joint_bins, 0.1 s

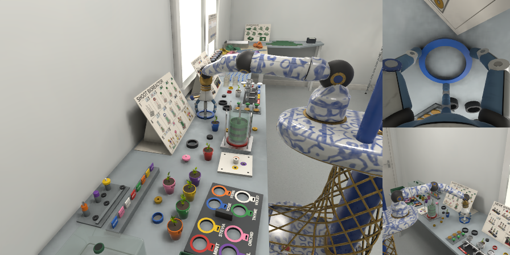R joints -6 82 -53 52 60 67 30, 659 -153 15, 0 1 -100, 38 -92 -1, 102, tips 0 -60 147, 50 29 147, -51 29 146. Torso joints 592. Base. Camera 164 996 602, 40 -78 -48, -89 -45 -2

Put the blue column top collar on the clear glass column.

126 122 127 132 125 131 127 156 128 128 128 128 128 128 128 128 128 128 128 128 128
